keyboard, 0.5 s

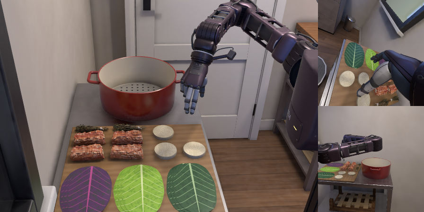R 120 571 897, 0 100 1, -44 1 -90, 81, tips 13 -10 103, 20 89 104, 5 89 105, -8 34 55, -18 32 50. Base. Camera 763, 1 55 84, 100 -2 0

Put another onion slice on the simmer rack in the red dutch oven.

> d4 f105 s5
